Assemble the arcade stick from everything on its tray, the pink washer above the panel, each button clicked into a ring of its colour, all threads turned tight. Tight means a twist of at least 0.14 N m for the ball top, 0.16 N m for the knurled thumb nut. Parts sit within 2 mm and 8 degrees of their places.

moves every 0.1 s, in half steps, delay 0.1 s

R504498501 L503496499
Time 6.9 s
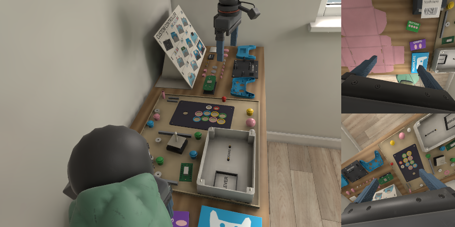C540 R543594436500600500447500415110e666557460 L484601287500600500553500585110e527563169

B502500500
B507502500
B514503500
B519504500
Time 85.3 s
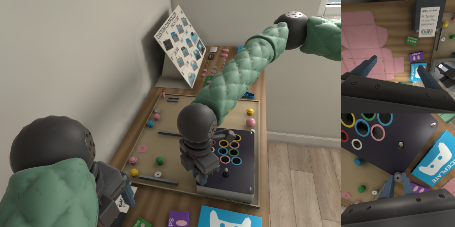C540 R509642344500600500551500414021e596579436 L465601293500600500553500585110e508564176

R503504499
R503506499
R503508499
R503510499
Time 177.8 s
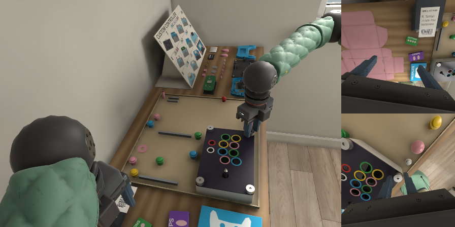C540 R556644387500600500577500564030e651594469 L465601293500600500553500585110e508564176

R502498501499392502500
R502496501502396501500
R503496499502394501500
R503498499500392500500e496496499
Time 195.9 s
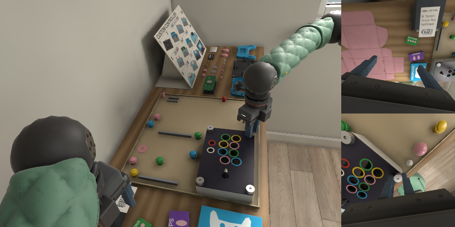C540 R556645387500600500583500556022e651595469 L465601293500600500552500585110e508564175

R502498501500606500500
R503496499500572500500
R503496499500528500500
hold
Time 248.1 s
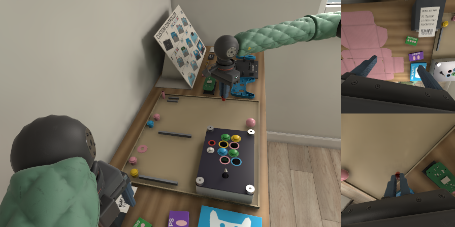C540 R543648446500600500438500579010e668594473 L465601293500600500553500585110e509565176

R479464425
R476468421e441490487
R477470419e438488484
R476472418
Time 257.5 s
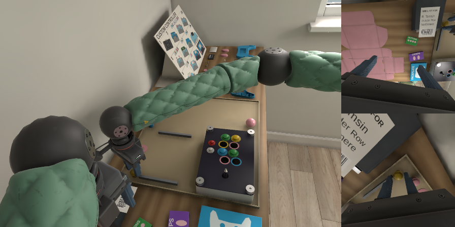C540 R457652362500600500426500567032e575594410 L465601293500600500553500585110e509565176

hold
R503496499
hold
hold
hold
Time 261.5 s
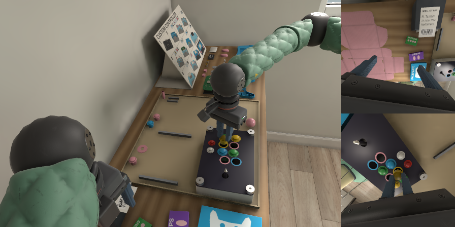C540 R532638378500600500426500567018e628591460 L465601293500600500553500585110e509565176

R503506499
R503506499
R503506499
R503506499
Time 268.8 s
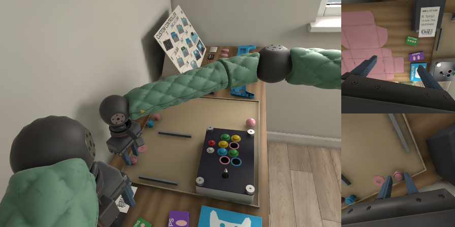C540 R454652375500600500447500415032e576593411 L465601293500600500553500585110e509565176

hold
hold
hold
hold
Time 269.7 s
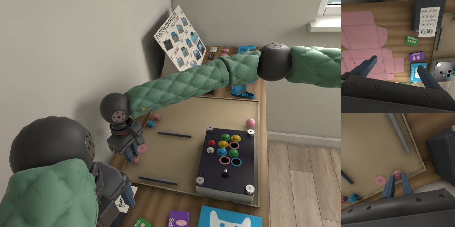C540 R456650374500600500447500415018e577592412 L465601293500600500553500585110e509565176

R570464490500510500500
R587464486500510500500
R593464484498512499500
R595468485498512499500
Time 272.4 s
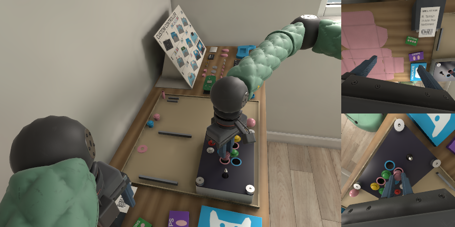C540 R530638362500600500421500438018e617589453 L465601293500600500553500585110e509565176

hold
hold
R503502499
R503506499
R503506499
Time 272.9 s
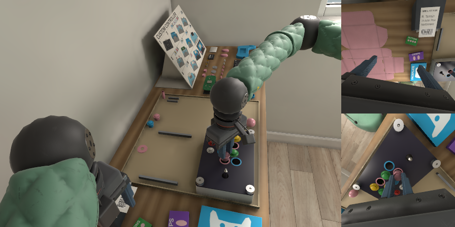C540 R530638361500600500421500438018e616590453 L465601293500600500553500585110e509565176

R502506501
R502506501
R504506501
R504504501
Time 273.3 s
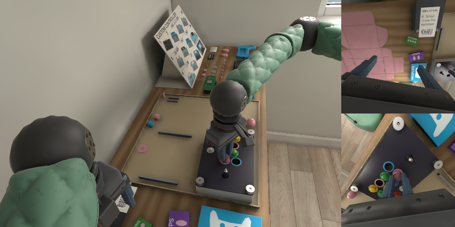C540 R529640361500600500421500438018e616591453 L465601293500600500553500585110e509565176

R503504499
R503504499
R503502499
hold
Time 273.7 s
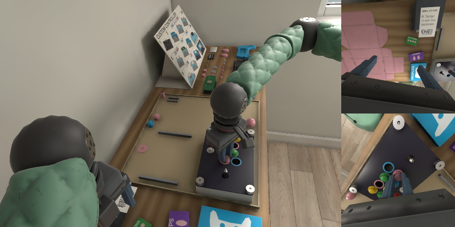C540 R530642361500600500421500438018e616592453 L465601293500600500553500585110e509565176

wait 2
R503504499
R503512499
R503516499
R502516501
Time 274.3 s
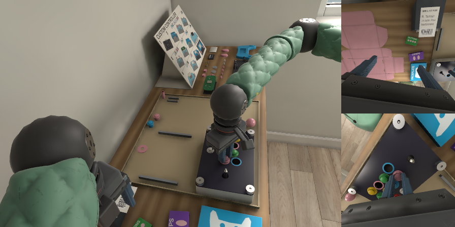C540 R530643361500600500421500438018e616593453 L465601293500600500553500585110e509565176

R503518499
R503524499
R503526499
R503526499
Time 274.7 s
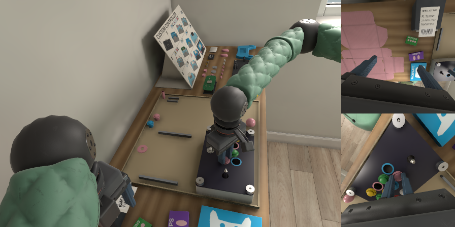C540 R530644362500600501421500439019e616593453 L465601293500600500553500585110e508565176

R503518499
R503510499
R503502499
R503496499
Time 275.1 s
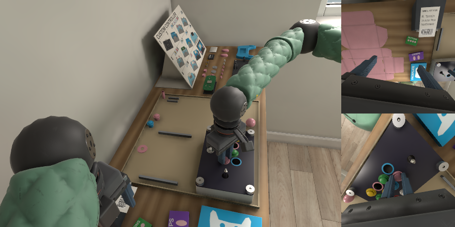C540 R530644362500600500421500438019e616594453 L465602293500600500553500585110e508565176

R503494499
R503492499
hold
hold
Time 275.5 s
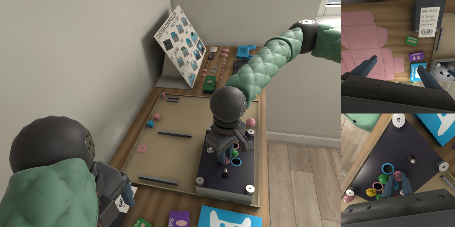C540 R530644362500600500421500438019e617593453 L465601293500600500552500585110e509565176

R503492499499500502510
R503492499499500502506
hold
R503494499
R503498499
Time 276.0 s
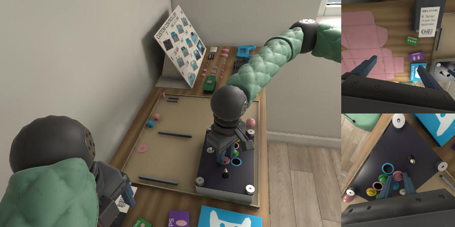C540 R530644361499600500421500438025e617593453 L465601293500600500553500585110e509565176

R502488501e492496494
R499478504500500500507e492490494
R486474520500506500500e493490495
R472478537500514500500e495494497
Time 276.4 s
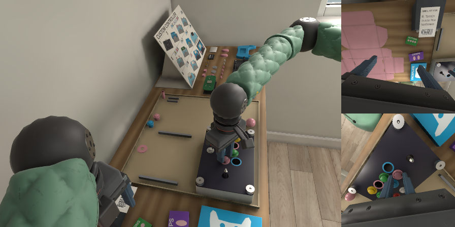C540 R529642362500600500421500438025e617591453 L465601293501600500553500585110e509565176

R458484554500520500500e495496497
R444488568500524500500
R439492575500528500500
R438492577500528500500
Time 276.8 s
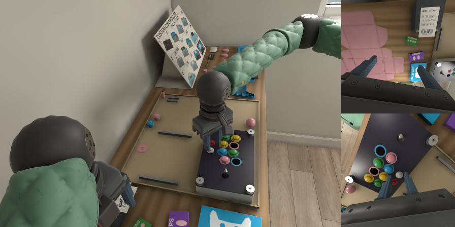C540 R520638373500600500413500450032e617589453 L465601293500600500553500585110e509565176

R438492577502528501500
R437496575501528503500
R437500575501528503500
R439502575502528501500
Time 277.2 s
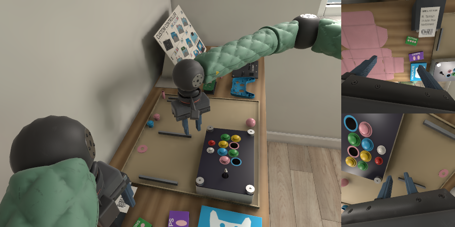C540 R505637390500600500404500470032e615589452 L465601293500600500553500585110e509565176

R437504578502528501500
R439506575500528500500
R438508577500528500500
R438510577502528501500
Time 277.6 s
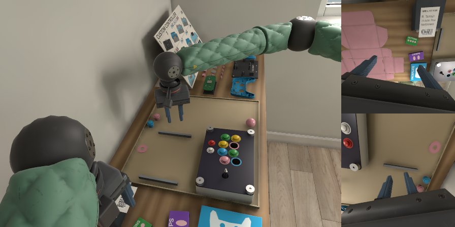C540 R491639406501600499400501491032e611589449 L465601293500600500553500585110e509565176

R441514573501528503500
R445516567501526503500
R455518556502520501500
R467516541502514501500
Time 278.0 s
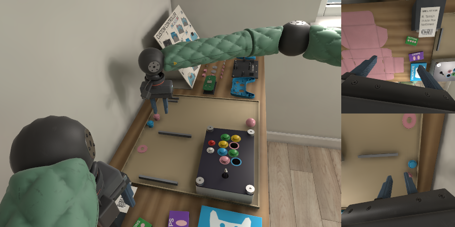C540 R477642423500600499401501513032e603590443 L465601293500600500553500585110e509565176

R481514524502510501500
R493512510
R499508504
hold
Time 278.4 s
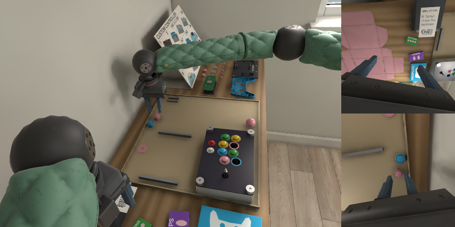C540 R472646429501600500402501520032e599591439 L465601293500600500553500585110e509565176

R503500499
hold
hold
hold
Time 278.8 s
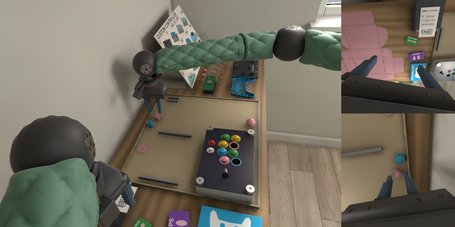C540 R472647429500600500402500520032e599592439 L465601293500600500553500585110e509565176

R504504501500516500500
R504514501500530500500
R503518502499524502500
R503518502501514503500
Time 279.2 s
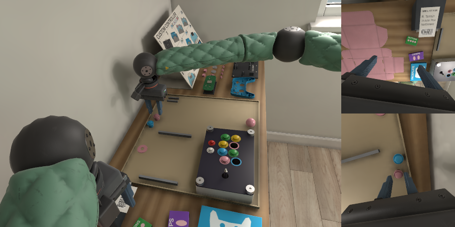C540 R472649429500600500406500533032e599592439 L465601293500600500553500585110e509565176

R503512499502506501500
R503504499
R503500499
R504500501500500500468
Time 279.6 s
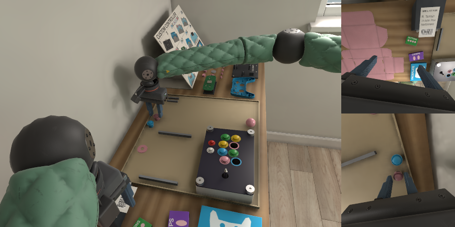C540 R472652429500600500407500537032e599594439 L465601293500600500553500585110e509565176

hold
hold
hold
hold
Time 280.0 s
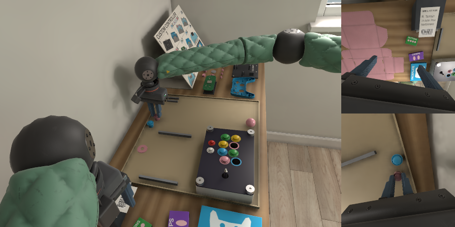C540 R472653429500600500407500537018e600594439 L465601293500600500553500585110e509565176

hold
R504486498
R512476493500502500500
R527470482500508500500
R540468469499512502500
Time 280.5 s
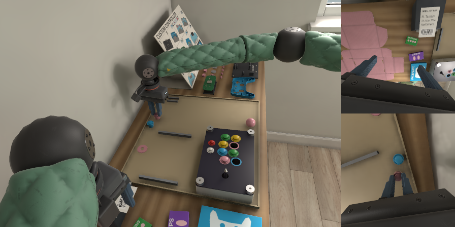C540 R474650428500600501408500539018e600593440 L465601293500600500553500585110e509565176

R555468458497516501500
R568468450498520499500
R573470446498520499500
R573472443498520499500
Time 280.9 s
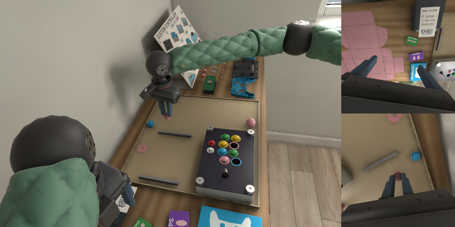C540 R486643418499600500414499550018e609591447 L465601293500600500553500585110e509565176

R574474441498522499500
R573476443498522499500e526496518
R574478444498522499500
R575480442501522498500
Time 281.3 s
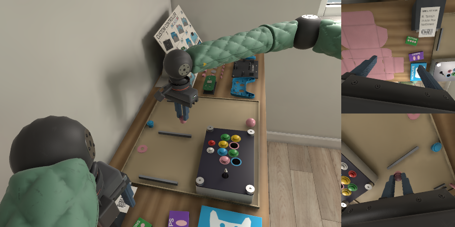C540 R501638406499600500423499564018e618590454 L465601293500600500553500585110e509565176

R578484442501522498500
R574486441498520499500
R575488442498522499500
R577490441498522499500
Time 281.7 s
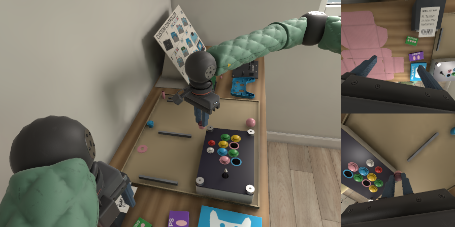C540 R517635393499600501434499575018e625589458 L465601293500600500553500585110e509565176

R577494441498522499500
R575496442498522499500e509506504
R564500452498518499500e507502505
R549504463500514500500
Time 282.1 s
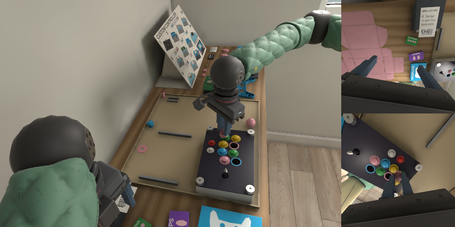C540 R533634380500600500447500585018e630589461 L465601293500600500553500585110e509565176

R531510475500510500500
R516508487
R511510495498502499500
R506504499
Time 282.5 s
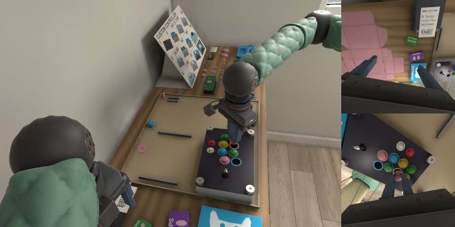C540 R539637375500600500453500588018e631590461 L465601293500600500553500585110e509566176

R503500499
R503500499
hold
hold
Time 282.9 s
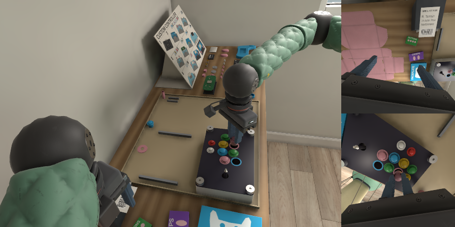C540 R539638375500600500453500588018e631591462 L465601293500600500553500585110e509566176

hold
R502502501
R503506499
R503508499
R502506501
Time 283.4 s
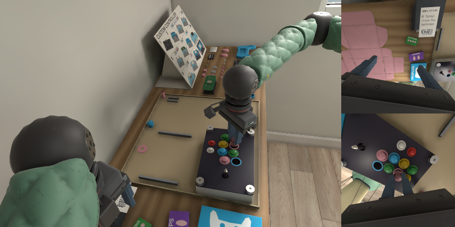C540 R539639375500600500453500588018e631591461 L465601293500600500553500585110e509566176

R502506501
R504506501
R504506501
R502504501
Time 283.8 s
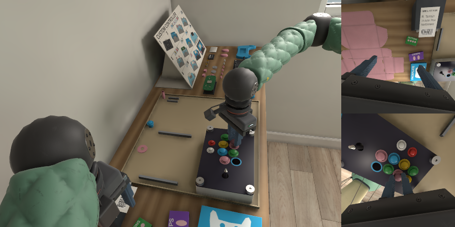C540 R539641375500600500453500588018e632592462 L465601293500600500553500585110e509566176

R502502501
R503502499
hold
hold
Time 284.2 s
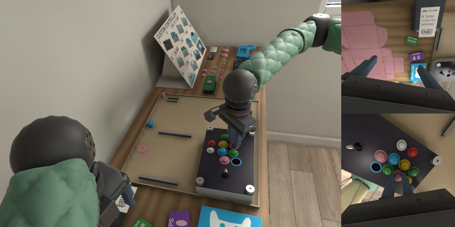C540 R539642375500600500453500588018e632593462 L465601293500600500553500585110e509566176

hold
R502504501
R502512501
R503516499
R503516499
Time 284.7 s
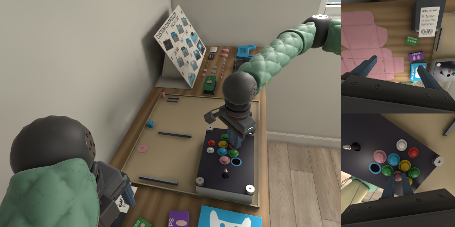C540 R539644375500600500453500588018e632594461 L465601293500600500553500585110e509566176

R502518501
R502522501
R502526501
hold
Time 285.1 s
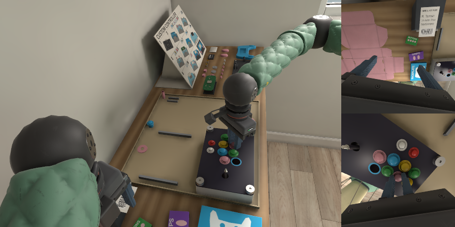C540 R539644375500600500453500588019e632595461 L465601293500600500553500585110e508566176

R502520501
R502510501
R503502499
R503496499
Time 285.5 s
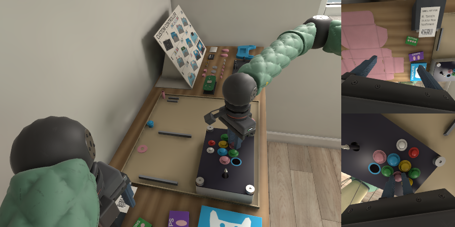C540 R539644375500600500453500588019e632595461 L465602293501600500553500585110e508566176

R503494499
hold
hold
hold
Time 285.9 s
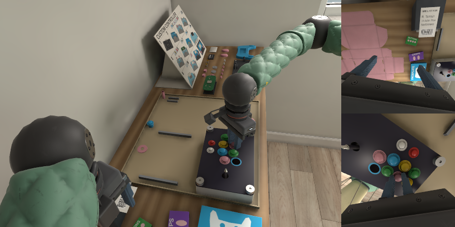C540 R539644375500600500453500588019e632595461 L465601293500600500553500585110e509566176

hold
R502494501500500500510
R502494501500500500506
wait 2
R503492499
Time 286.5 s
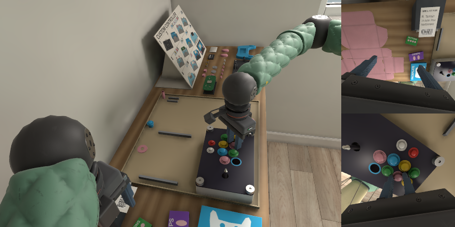C540 R539644375500600500453500588025e631594461 L465601293500600500553500585110e509566176

R502482501
R493476507500490500507
R473474518500476500500
R453480531500460500500
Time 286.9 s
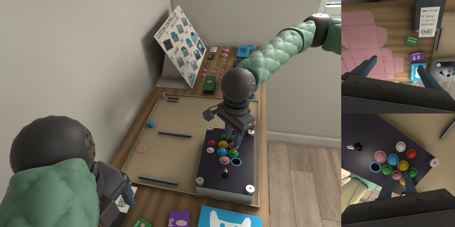C540 R537640377500600500448500585032e631593461 L465601293500600500553500585110e509566176

R434488540500444500500
R424492548499434502500e466494482
R421492548499434502500
R420492550501432503500
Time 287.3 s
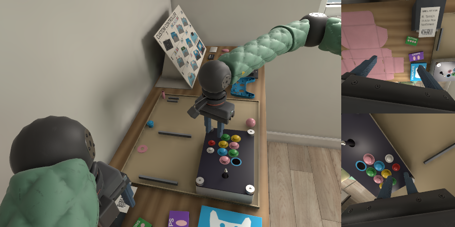C540 R522638386500600499417501555032e626591459 L465602293500600500553500585110e509566176

R424494548502434501500
R423496549502434501500
R423500549501434503500
R421502548501432503500
